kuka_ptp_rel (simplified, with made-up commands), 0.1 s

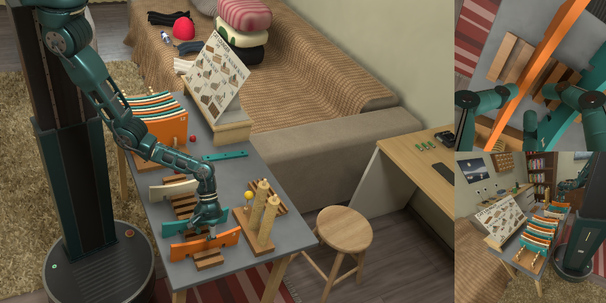R joints -39 25 57 -36 -59 -116, 478 254 880, 0 0 -100, -98 21 0, 34, tips 0 -25 153, 21 12 152, -22 13 153. Torso joints 838. Base. Camera 1143 -277 2014, -57 49 -66, 57 81 11

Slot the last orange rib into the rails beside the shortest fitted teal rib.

PTP_REL {A1 0.00, A2 0.29, A3 -0.61, A4 -0.12, A5 0.26, A6 0.22}
GRIP(34.0)
